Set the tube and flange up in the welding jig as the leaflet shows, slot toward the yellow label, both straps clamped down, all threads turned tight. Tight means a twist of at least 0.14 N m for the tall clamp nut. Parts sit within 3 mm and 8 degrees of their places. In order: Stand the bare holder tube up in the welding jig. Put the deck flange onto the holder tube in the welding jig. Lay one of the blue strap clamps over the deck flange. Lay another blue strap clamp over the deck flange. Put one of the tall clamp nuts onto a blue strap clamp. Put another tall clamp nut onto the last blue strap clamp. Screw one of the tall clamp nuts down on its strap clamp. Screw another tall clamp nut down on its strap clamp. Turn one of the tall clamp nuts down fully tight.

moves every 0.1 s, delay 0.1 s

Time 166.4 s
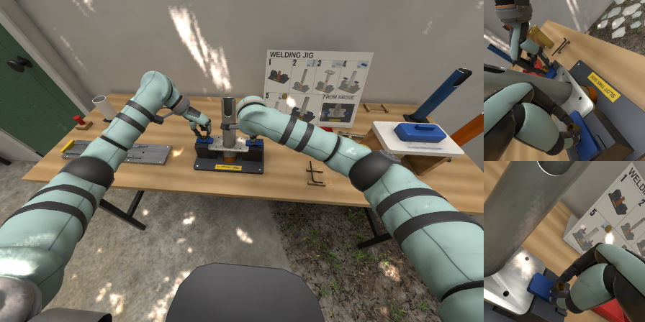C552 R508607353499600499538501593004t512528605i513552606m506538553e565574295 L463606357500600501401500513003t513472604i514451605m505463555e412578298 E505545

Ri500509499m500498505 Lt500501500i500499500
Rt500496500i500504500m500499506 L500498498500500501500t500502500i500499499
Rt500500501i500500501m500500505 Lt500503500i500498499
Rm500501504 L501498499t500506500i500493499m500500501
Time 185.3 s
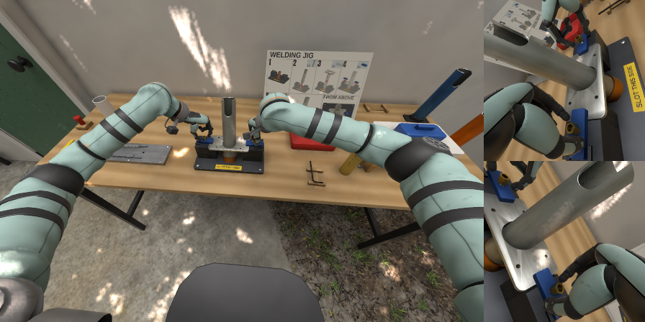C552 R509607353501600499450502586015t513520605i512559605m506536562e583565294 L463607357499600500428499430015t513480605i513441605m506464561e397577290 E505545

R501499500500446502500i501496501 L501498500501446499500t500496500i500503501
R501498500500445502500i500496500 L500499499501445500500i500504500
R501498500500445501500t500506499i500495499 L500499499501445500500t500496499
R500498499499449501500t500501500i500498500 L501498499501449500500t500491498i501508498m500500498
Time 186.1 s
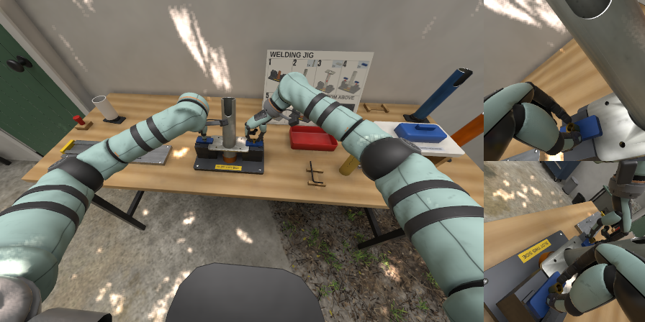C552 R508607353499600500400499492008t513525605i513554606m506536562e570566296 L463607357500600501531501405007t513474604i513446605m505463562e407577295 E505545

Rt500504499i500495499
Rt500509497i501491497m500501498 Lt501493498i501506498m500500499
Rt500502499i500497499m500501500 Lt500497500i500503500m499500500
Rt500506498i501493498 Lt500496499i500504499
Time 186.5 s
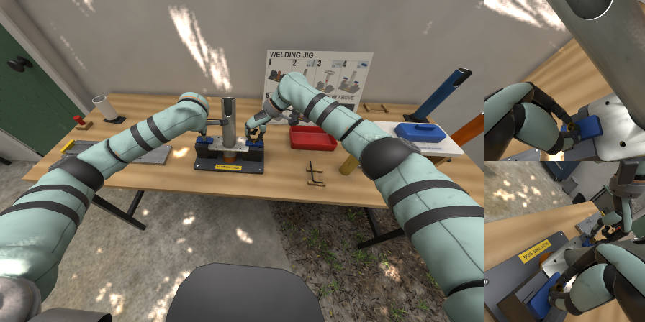C552 R508607353500600499400500493004t513527604i513550605m506537561e570566296 L463607357500600501531501405004t513472604i513448605m505463562e407577296 E505545

Rt501511497i502488496m500500498 Lt500491498i501508498m500500497
R501498499500504500500t501515496i502485495 L501499499500504500500t501487495i502513495
R501499499500524499500i502486495 L501499499500523500500
R501499499501544499500m500500497 L500499498499543500500t501487495m500500497
R501499499501552500500t501512496i502488496 L500499498500553500500i502512496
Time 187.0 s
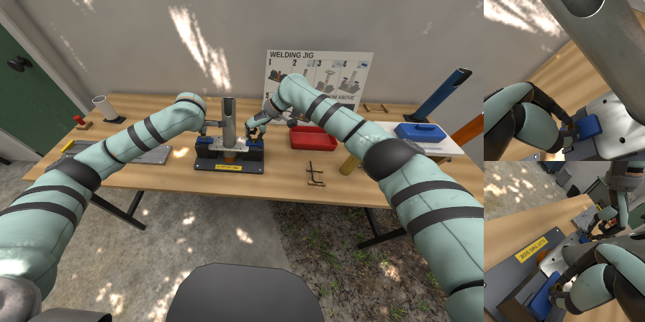C552 R509607354501600499402501518002t513529604i513549605m506537559e579566294 L463607357500600500507500400001t513470604i513450604m505463559e401577293 E505545

R501499499500554501500t501509497i502491497m500500497 L501498499500555500500t501488496m500500497
R501499499500555501500t501506498i501493498m500500497 L500498499500555500500
R501499499501554500500t501504498i501495498 L500499499500554499500e502502501
R501498499501554500500t500503499i500496499 L501498500500554499500m500500498
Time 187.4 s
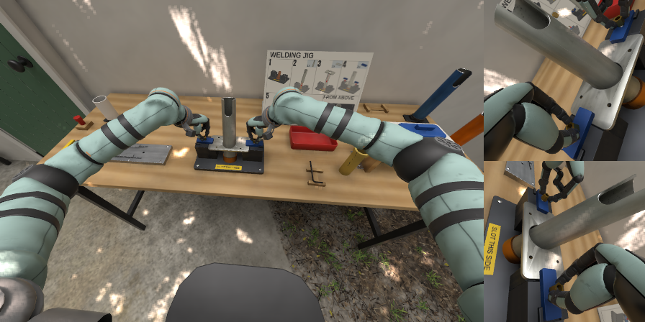C552 R509607354500600499446501584002t513529604i513550605m506537556e583561294 L463607357498600500431499427001t513470603i513449605m505463556e396576290 E505545

R501498499501555500500 L501498500500555499500
R501498499501555500500t501506499i501492498m500500501 L501498499500555500500
R501498498501550499500t501507498 L502498499500551500500t501491497i502510497m500500499
R501498498500531499500t500503499i500498499m499500500 L502498499500532500500t500497499i500503499
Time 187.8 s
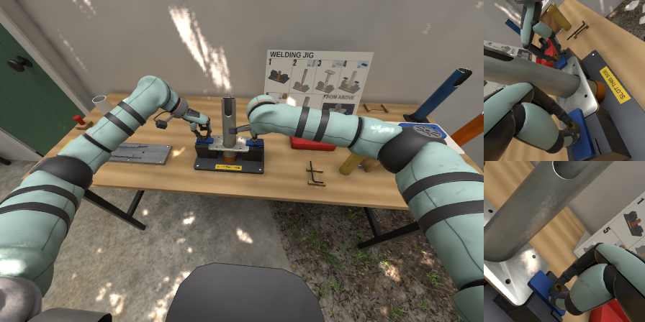C552 R509607354499600500516501599003t513528604i513550605m506537555e573559297 L463607357500600501400500492001t513470604i513450605m505463555e404574296 E505545

R501498498500511499500t500500499i500501500m500500499 Lt499500500i500499500m500500501
Rt500499500i500503500 Lt499501500i499498500
Rt500498500i500503500 Lt499501500i500498500
Rt500497500i499503500 Lt500502500i500497500
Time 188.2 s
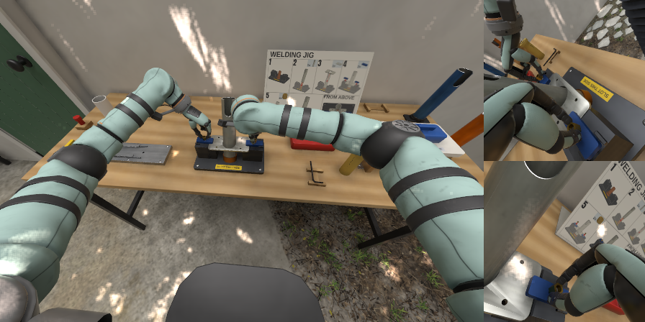C552 R509607353500600500543500590005t513527604i513551606m506537555e567558299 L463606357500600501402500520004t514472604i513448605m505463555e410572299 E505545

Rt500494500i499506500m500500501 Lt500506500i500495500m500500501
Ri500506500m500500502 Lt500507500i500495500m500501503
Rm500498504 Lt499506500m500501503
Ri500502500m500500505 Li500498500m500501503
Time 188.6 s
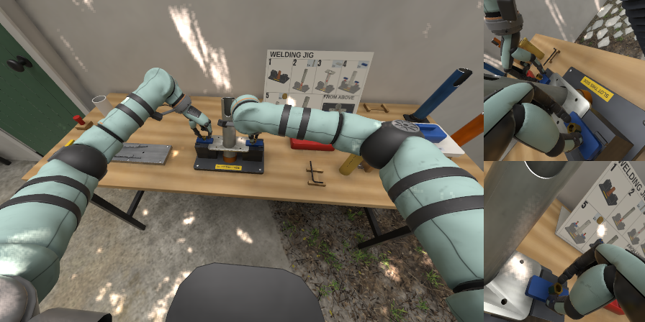C552 R509607353500600500543500590013t513521604i513558605m506537556e566558299 L463607357500600501402500520012t513478604i513443605m505463557e410572299 E505545

Rt500499500m499500505 Lm500500504
hold
Lm500500502
Rm500500501 Lm500499502
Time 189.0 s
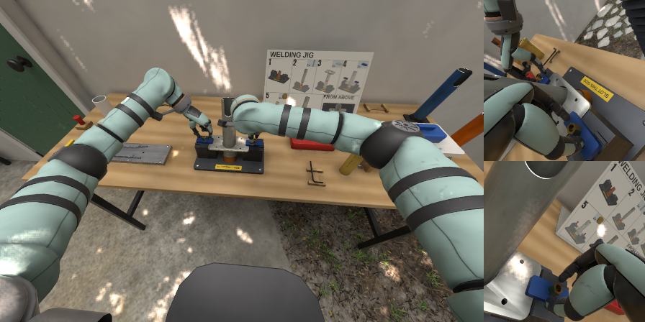C552 R509607353500600500543500590015t512520604i513559605m505536561e566558299 L463607357500600501402500520015t513480604i513442605m505464561e410572299 E505545

Rm500500501
R500498499500497500500 L501498498500497500500
R500499499500479500500 L500499498500479500500
R501499498500460500500 L500499498500460500500
R502498498500452500500 L501498498500453500500e474509480
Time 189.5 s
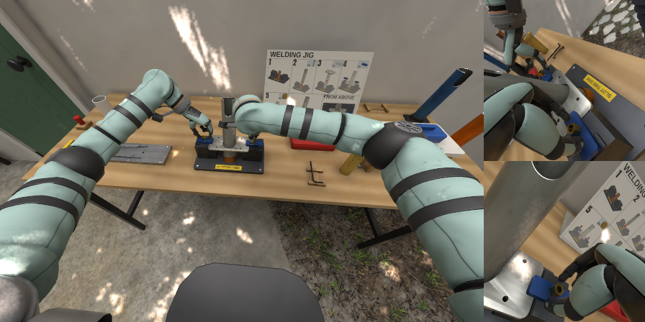C553 R508607353500600499522501598015t512520604i513559605m505536562e573560297 L463607357499600500400499497016t513480604i513442605m505463563e403574295 E505545

R502498498500450501500 L501497498501451499500
R502499499500450501500 L501498499501451499500
R501500499500450501500 L501499499500451499500
R501499500500450501500 L501498499500451499500e500502500
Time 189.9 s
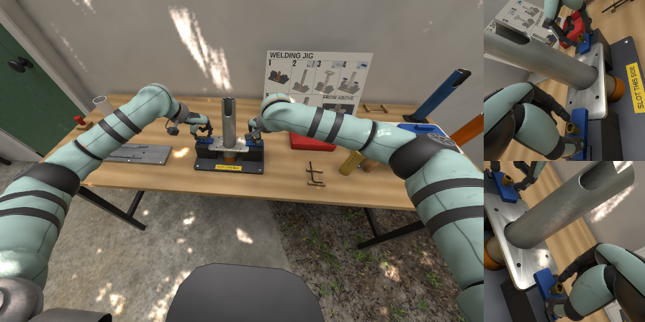C552 R508607354501600500457501590015t512520604i513559605m505536562e582562294 L462607358499600500422499437016t513480604i513442605m505463563e396575290 E505545

R501498500499450501500t500502501i500497500 L501498499501451500500t500498500i500501500
R501498500499450501500t500501500 L501499499501451500500t500495500i500503500
R501498500500450501500t501506499i501492498m500500499 L501498499501451500500
R500499499500451501500t500501500i500499500m500500501 L500498499500451500500t500499500i500499500
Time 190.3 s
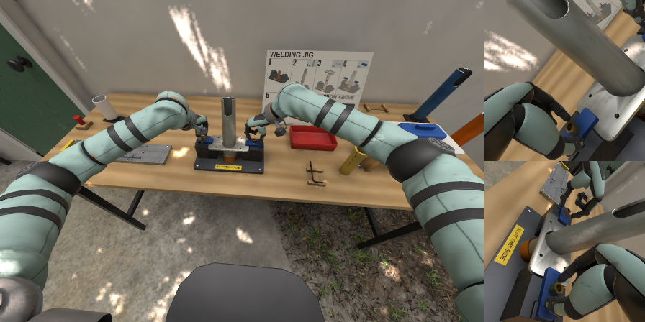C552 R509607354501600499404501527012t513521604i513557606m505536562e577565295 L463607357500600500496500400012t513478604i513443605m505463563e401575293 E505545

R499498498500454501500t500505499i500495499m500501500 L500498499500454501500t500496499i500504499m500500499
R499498498500471501500t501509498i501491498m500500498 L500497499500471501500t500499500i500501500m500501500
R500498498500490500500t501514496i502486496 Lt500498500i500502500
Rt500498501i500503501m500500501 L501498498500499501500t501493499i501506499m500500498
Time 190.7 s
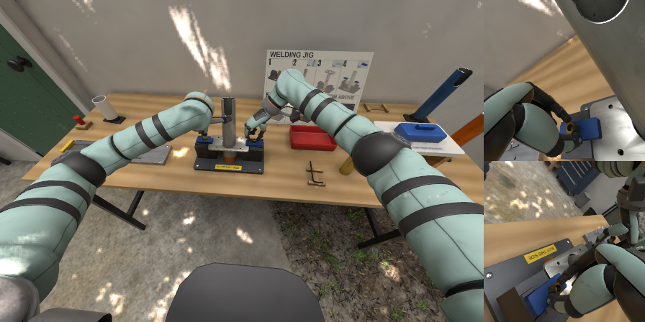C553 R508607353499600500404499474003t513528603i514550604m505536561e564563298 L463607357501600501547500412008t513475604i513445605m505464562e410575298 E505545

Ri499502501 L501498498500500501500t500500501i500500501m500499500
Rt500503499i500496499m500500501 Lt500498501i500502501
Rt501511496i502488496m500500497 Lt499503501i499502501m500500501
Rt501514495i502486495m500500497 Lt500496499i500503499
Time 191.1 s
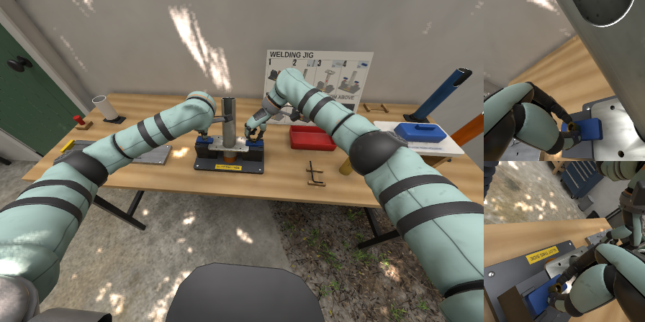C552 R508607354499600500404499473004t513527604i513550605m505536562e563563298 L463607357500600501547501412006t513473605i513447606m506463562e410575298 E505545

R501499498500504500500t501512497m500500497 L501499499500503500500t501489497i501509497m500500498
R501499498500522499500m500500497 L501499498500521500500t500498500i500502500m499500500
R501498499500540499500i502489496 L500498498500540500500m500500501
R501499498501548500500m500500497 L500498498500548500500
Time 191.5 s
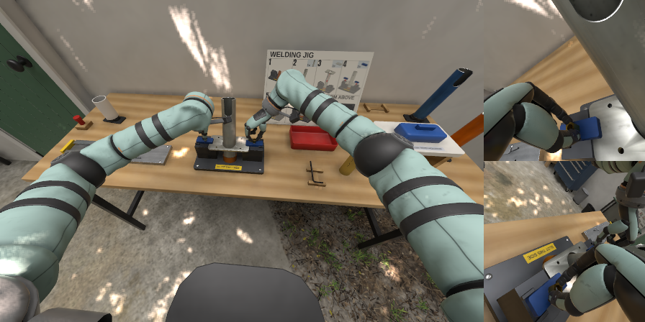C552 R508607354501600499400501496002t513529604i513549604m505537558e574565296 L463607357500600500527500404003t513471605i513448606m505463561e404575295 E505545

R501499498501550501500 L501498499500550500500
R501499499500550501500 L501498499500550500500i501504499
R501499499500550501500m500500498 L500499499500550500500
R501499498501550501500 L499498499500550499500i501505499
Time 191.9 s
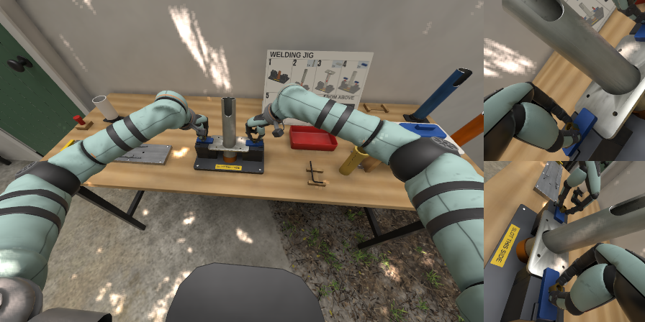C552 R509607354501600499419501558001t512529604i514549605m505537555e583563294 L463607357499600500462499407004t513472605i513447606m506463563e396575291 E505545

R500499498501550500500 L499498500500550499500
R500499499500551500500m500501499 L500498500500550499500t499499499
R500498499501550500500 L500498499500550499500i500504498
R500498499501550499500 L501498499500550500500i500505498
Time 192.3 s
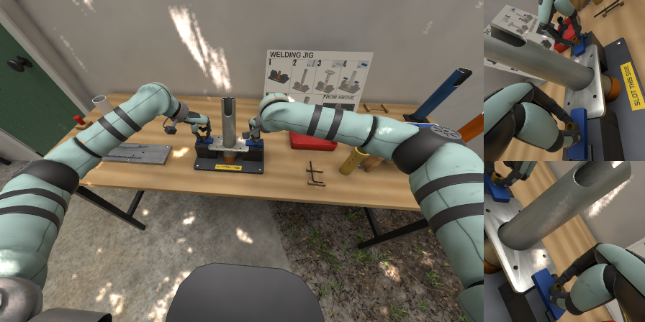C552 R509607354499600499482501598001t512529604i514550605m505537554e580558296 L463607357499600500409499459004t513472605i513449606m506463563e398574292 E505545

R500498499500547499500t502508497i501491497 L501497499500546500500t500501499i500502498
R500498499500529499500t501503499i500497499 L501497499500528500500t500507500i500495499
R500498498501510499500t501500500i500501500 L501498498500509501500t500509499i500493499
Rt501500500i500502500 Lt500507500i500492500
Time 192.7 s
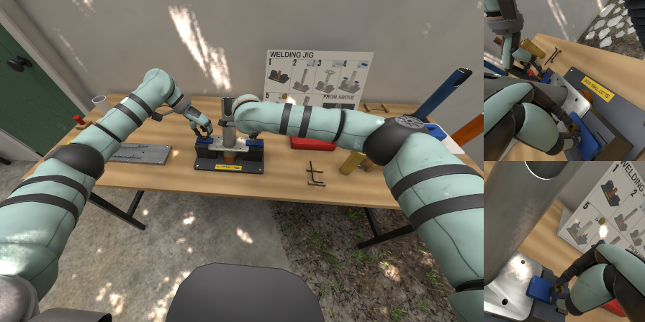C553 R509607353499600500544501590003t511527604i513549605m505538553e566555299 L463607357500600500402500521008t512476604i513448604m506463563e410571299 E505545

Rt500499500i500502500 Lt500503500
Rt500498500i500502500 L500498499
Rt500494500i500506500m500500501 Li499499501
Rt501494500i500506500m500501503 L501498499
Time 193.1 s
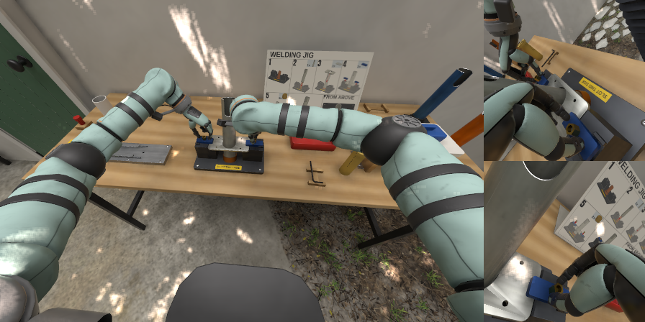C552 R508607353500600500545500589006t512527604i513552605m505538553e566555299 L463607357500600500402500522016t512481604i513441605m506463563e410571300 E505545

Rm500499505
Rt501497500m500500505 Li500501500
R501498499500496500500m500500505 L501498498500497500500
R501499499499477500500m500500504 L500499499500477500500
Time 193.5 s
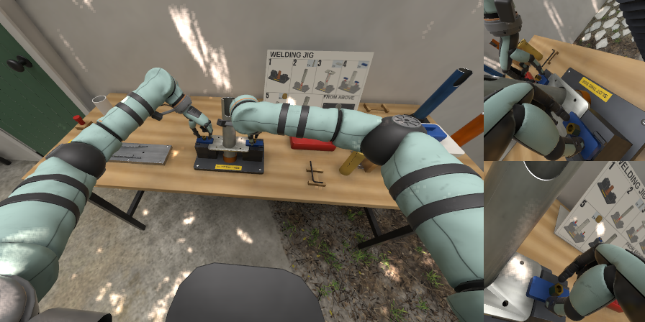C552 R508607353500600500544500590014t513521604i513558605m505537558e566556299 L463607357500600500402500521016t512481604i512441605m506463563e409571299 E505545

R501499498499456500500m500499503 L500499499501456500500e471512480
R502498498500447500500m500500501 L501498498501447500500
R502498498500445501500m500500501 L501497498501445499500
R502499499500445501500 L501498498501445499500e484500488
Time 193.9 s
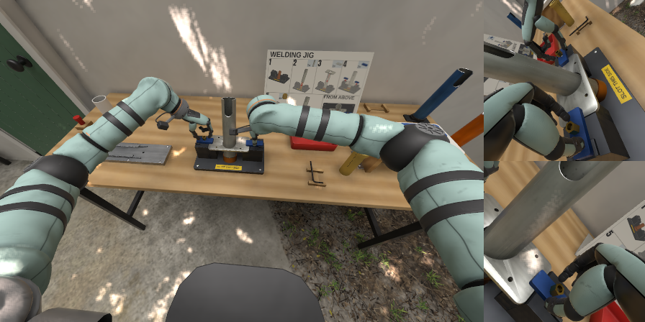C552 R508607353501600499491501600015t513520604i513558605m505537562e578559296 L463607357498600500406499467016t512481604i513441605m506463563e399573293 E505545

R502500500500445501500t500502500 L501499499501445499500t500498500i500503500
R502499500500445502500t500504500i499497500 L501499499501446499500t500496500i500505500
R501498501500445502500 L501499499501446499500i500504500
R501499500500446501500 L501498499501445500500t500499500
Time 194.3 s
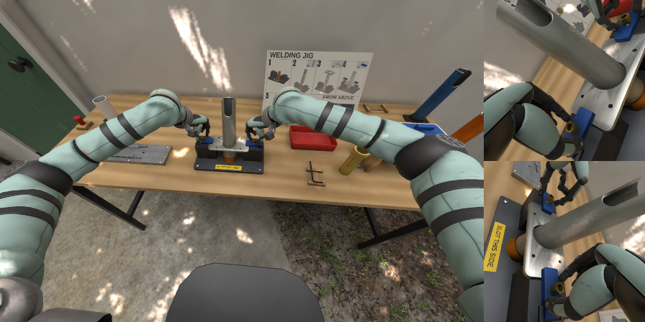C552 R509607354501600499420501560013t513522604i513558605m505537562e584562294 L462607357499600500461499408014t512479604i513443605m506463563e395573291 E505545

R500498499500449501500i500499500 L500498500501448500500t501494499i501507498m500500498
R499498498500468502500t500506499i501495499m500500499 L500497500501468501500t500501500i500501500m499500500
R499498498500489501500t500499500i500501500m500500501 Lt501495499i501506499m500500499
Rt501504499i501495499m500500499 Lt501491498i502509497m500500497
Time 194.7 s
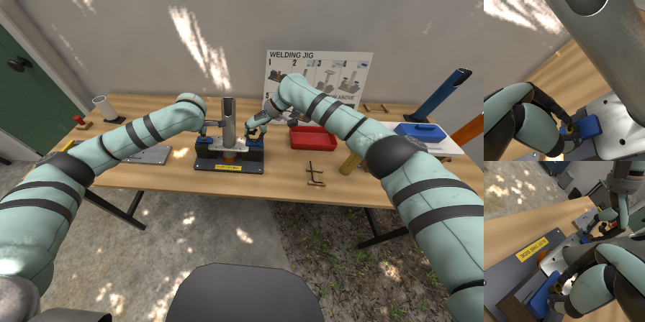C552 R508607354499600500400499495009t513525604i513555605m505537562e572565296 L462607357500600500529500404007t513475604i513448605m505463562e405573296 E505545

Rt501506498i501493498m500500497 Lm500500497
Rt501511497i502488497m500500497 Lt501490497i502511496m500500497
Rt501511497m500500497 Li501512496m500500497
Rt501511497i501491497m500500497 Lt500495499i500508498
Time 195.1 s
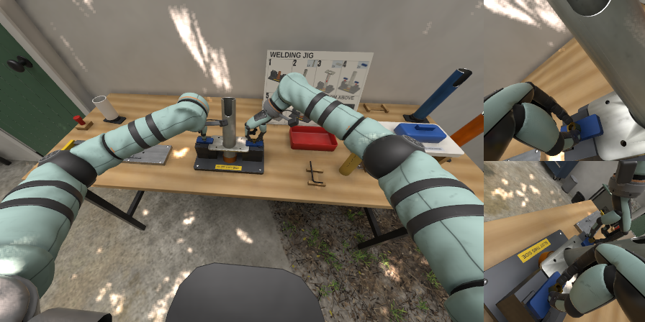C552 R508607354499600500400499494003t513528603i514550604m505537560e571565297 L462607357500600500530501405003t513472603i514450604m505463559e405573297 E505545

R501498498500504500500 L501498498500503500500t500499500i500504499m500500497
R501499499500523499500t501511497i501490497m500500497 L501499498500523500500
R501499499500544499500 L501499498500544500500m500500498
R501498498500553500500m500500498 L500499498500553500500t500497499i501506498m500500498
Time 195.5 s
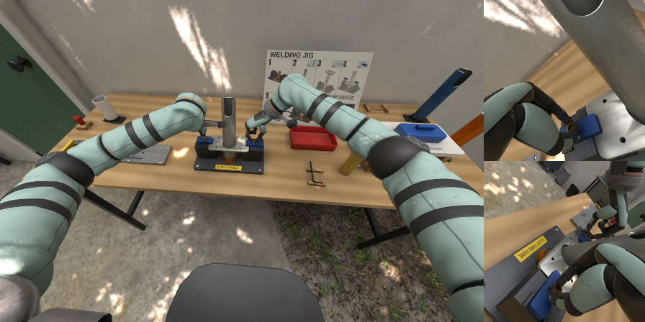C552 R509607354501600500402501519002t514529603i514549604m506537556e579564295 L463607357499600500506500400004t513472604i513449605m505463556e400573293 E505545

R501499498500554501500t501512496i502489496m500500498 L500499498500555500500t500495498i501508497
R501499498501554501500 L500499499500555500500t501495498i502510496m500499498
R500499498501554500500 L499499499500555499500t501494498i502512496
R500499499501555500500m500501498 L499498499500554499500t501492498i502512496
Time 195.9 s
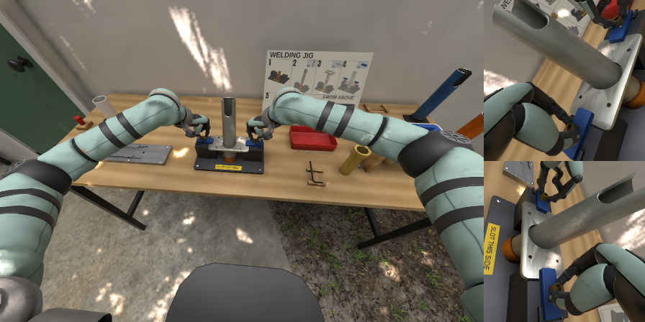C552 R509607354500600499438501579002t513529603i514550604m506537554e584559294 L463607357499600500438499421003t513471603i513450604m505463554e395572290 E505545

R500499499501555500500 L500498499500554500500t501491497
R500498499500555499500 L500498499500555500500i502513496
R500498499500551499500t501509497i501491497 L500498499500551499500t501493498i502510497
R500498499501531499500t500503499i500497499m500500501 L501498499500531500500t500498499i500503499
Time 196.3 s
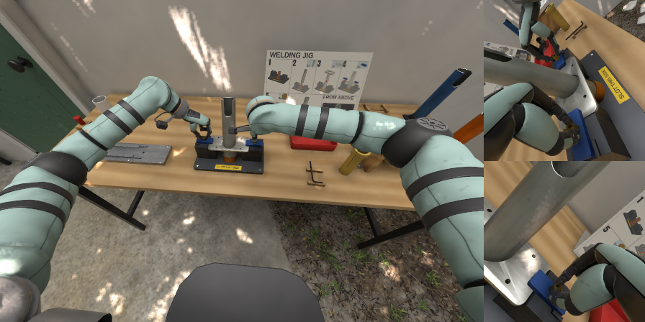C552 R509607354499600499517501598002t513529604i514550604m506538552e573555298 L463607357499600501400499493003t513471603i513450605m505462553e403572296 E505545

R500498499501511499500t501500500i500501500 L501498499500511501500t500501500i500499500
Rt501499500i500502500 Li500498500
Rt501499500i500502500 Lt500501500i500498500
Rt501498500i500502500 Lt500502500i500497500
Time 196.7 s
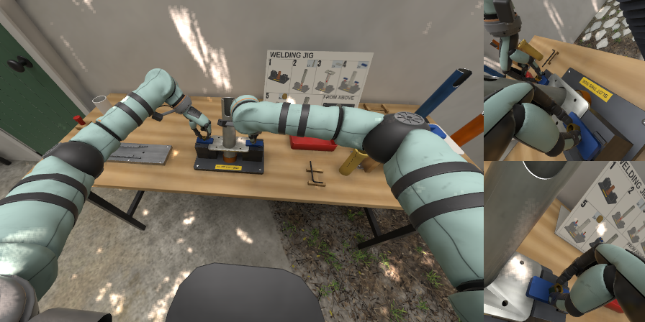C552 R509607354499600500544500590005t512527604i514551604m506538553e566554299 L463607357500600501402500522005t514473603i513449605m505462553e409570300 E505545

Rt501496500i500504500 Lt500504500i500497500
Ri500503500 Li500497500m500500501
Rt500497500i500503500m500499502 Lt499503500i499496500m500501504
Rt500497500i499503500m500499504 Lt499503501m500500505
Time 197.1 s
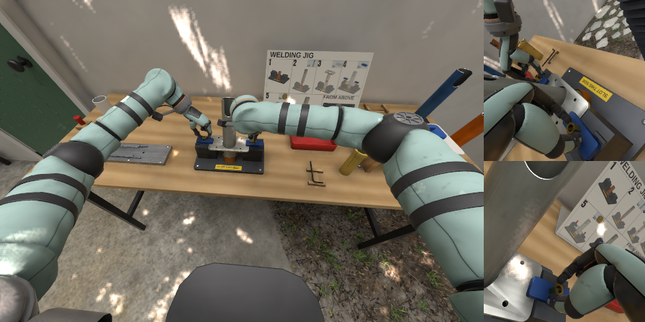C552 R509607354500600500544500590010t513524604i514554604m506538553e566554299 L463607357500600501402500521010t514476603i513446605m505462553e409570300 E505545

R501498498500496500500i499503501m500500505 L500498498500496500500i499497500m500500505
R501499498500477500500t500498501m500500505e519503497 L500498498500476500500t500502501m500499503
R501499498500456500500m500500505 L501498499500456500500m500500502e472511481
R501498498500447500500i500501500m500500502 L501498498500447500500t500501500m500500502
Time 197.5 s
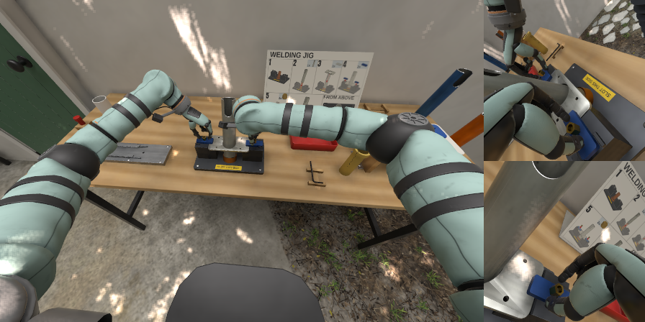C552 R509607353500600500530500595014t513521604i513558605m506537558e569554298 L463607357499600500400499505015t513479604i512442605m506462558e405571297 E505545

R502498499500445501500t500499500m500500502 L501498498501445499500
R502499499500444501500 L501499498501445499500m500500502
R502499499500445501500t500504500i499497500m500500502 L501499499501446499500t500497500i501502500m500501503
R502498500499446501500i500498500 L502498500501446499500t500496500i501504500
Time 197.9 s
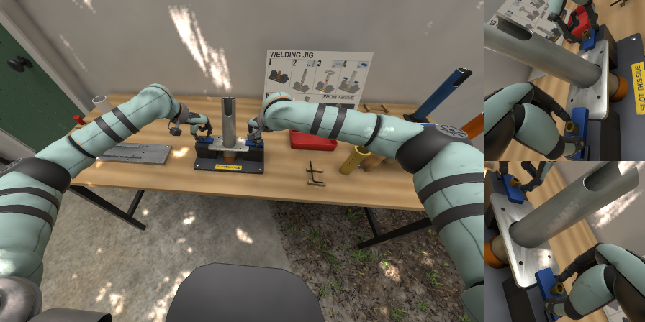C552 R508607353501600499450501587015t513520605i513559605m506537561e583558295 L462607357499600500428499430016t513480604i512442605m506462560e394571291 E505545

R501498501499445501500t501508499i501494499m500500499 L502498499501445499500
R500499500500445502500t500501500i500499500m499500500 L501498499501445500500t500497499m499500500
R500498499500449502500t500505499i500494499m500500499 L500497500501449501500t500499500i499500500
R500498498500468502500t499498500i499500500m500500501 L501497500501469501500t500498500i500502500
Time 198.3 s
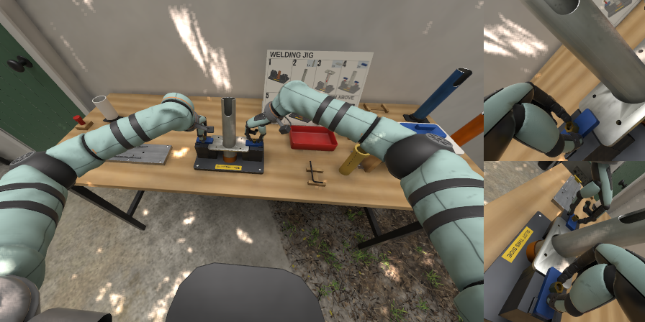C552 R509607354501600500402501521007t513526604i513555605m505537562e578563295 L463607357501600500503499400009t513476604i513445605m505464563e399570294 E505545

Rt500503499i500497499 L501497499501489501500t501493498i501507498m500500498
Rt500498501i500501501 Lt500499500i500501500m501500500
R500498498500500499500t500501501i500500501 Lt500495499i500504499m500500499
Rt500502501i500498501 Lt500492498i501508498m500500497
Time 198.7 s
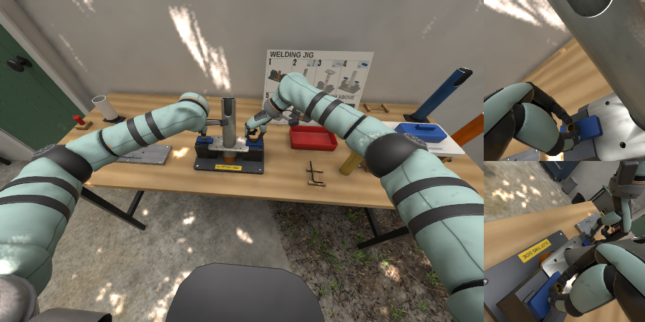C552 R508607353499600500400499493006t513526604i513553605m505537562e572564297 L463607357500600501531501405004t513473603i514449604m505463561e405570297 E505545

Rt500503499i500497499 Lt501488496i502512496m500500497
Rt501509498i501492498m500500499 Lm500500497
R501498499500504500500t500502500i500498500m499500500 L501499498500504500500t501489496m500500497
R501498499500524500500t500505499i500497500 L501499498500523500500
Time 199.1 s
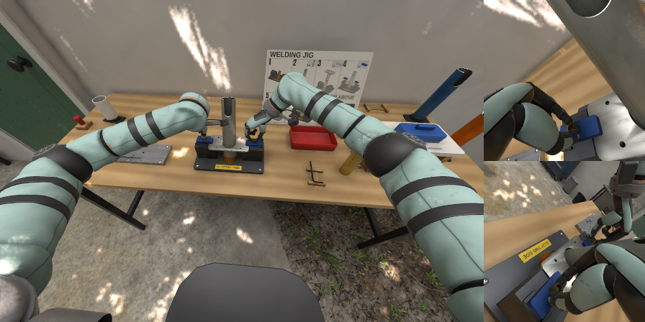C552 R508607353500600500400500494003t513528605i513551605m505537562e572564297 L463607357500600501530501405002t513471603i514450604m505463558e404570297 E505545

R501499499500544499500t501510497i502491497m500500498 L500499498499544500500i501511497m500500497
R501498498501552500500t501512496i502489496 L500499498500553500500i501511496
R500498498501554500500t502508497i501492497m500500497 L500499499500555500500
R500498497501554501500t503506498i501494498m500500497 L500499499500555500500t501491497m500500498e492503493
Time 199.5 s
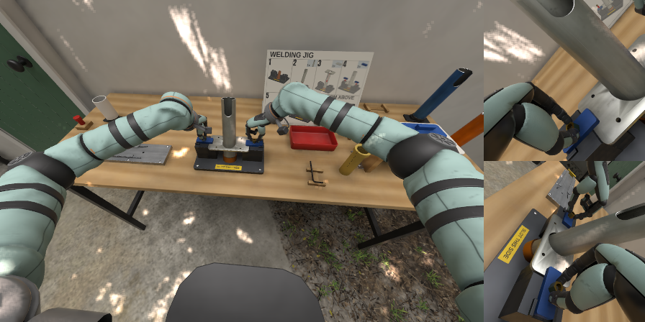C552 R509607354501600499412501547002t511529604i514551605m505537561e583561294 L463607357499600500476500403001t513470603i513449605m505463555e396570292 E505545

R499498497501554501500 L500499499500554499500
R499497498501555501500t504508498i501491497m500500497 L500499499500554499500
R499497499501555500500t504511497i501488496 L500499499500554500500
R499498499500555499500t505513496i502487495m500500497 L500498499500555500500t502489497m500499499
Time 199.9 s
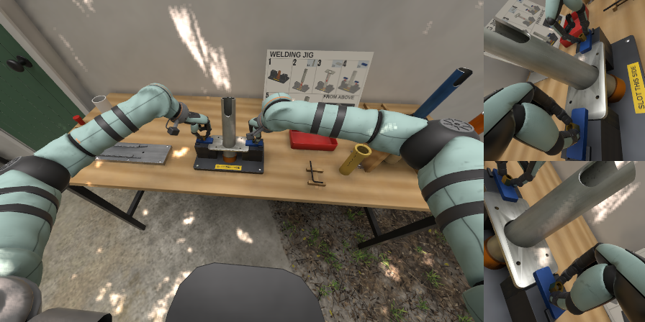C552 R509607353500600499475501597003t511529604i513551605m505537558e581554296 L462607357499600500412499452002t513471603i513450604m505463553e396571292 E505545

R499497499501551499500t503510497i501491497 L501498499500551500500t501491498i501508498
R499496499501531499500t501503499i500498499m500500501 L501498499500531500500t500497499i500503499
R498496499501511499500t501499500i500502500 L501498498500511500500t500500499i500499500m500501501
R499497499t501499500i500502500 Lt500501499i500498500m500501501
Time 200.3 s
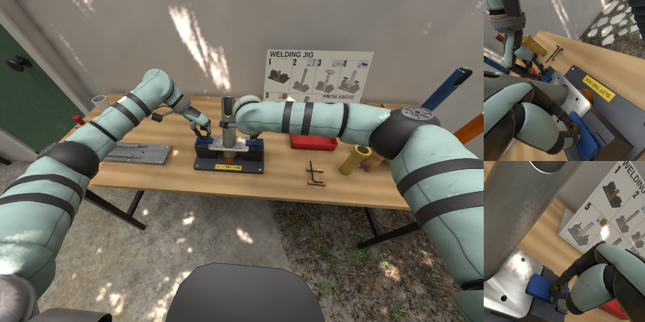C553 R509607353499600499542501591003t510528604i513550605m505537556e566551299 L463607357501600501402501520003t513472604i513450604m505462553e408569299 E505545

Rt502499500i500502500 Lt500501500i500498500
Rt501498500i500503500 Lt500501500i500497500
Rt501494500i500506500m500500501 Lt500503500i500497500
Rt501493500m500500502
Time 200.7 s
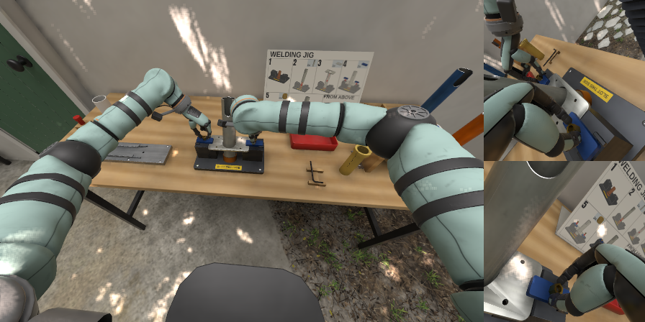C552 R509607353500600500543500590007t511526604i513553605m505537557e566551299 L463607357501600500402500520006t513474603i513447604m505463553e408569300 E505545

Rt501495500 Lt500503500i500498500m500500502
Rm500500502 Lt500503501i500497501m500500505
Rm500500502 Lt500503501m500500505
Rt501500500 Lt500503501i500497501m500500505
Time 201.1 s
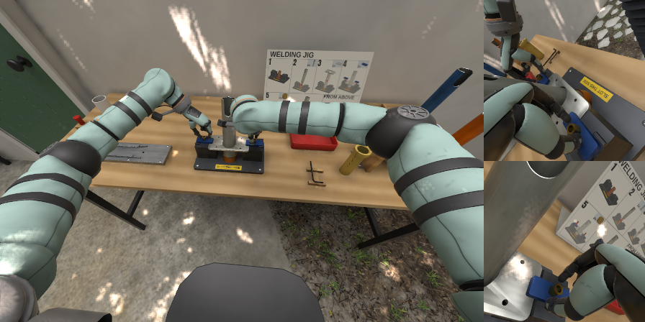C552 R509607353500600500543500590015t512520604i513558605m505537559e566551299 L463607357500600500402500520010t513477604i513444605m505464555e408569299 E505545

Rm500500502 Lm500500502
Lm500500502
Lt500501500m500500502
R501498499500497500500m500500501 L500499499500497501500
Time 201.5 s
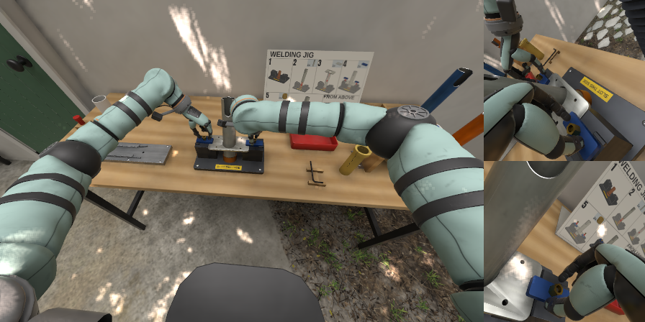C552 R509607353500600500543500590015t513520604i513558605m505537561e566551299 L463607357500600500402500520014t513480604i513442605m505464560e408569299 E505545

R501499499500480500500e516502497 L500499499500479501500m500500502
R501499498500462500500 L501498499500461500500
R501498497500454501500 L501497498501453499500
R501498498500452501500 L501498498501451499500e476502483
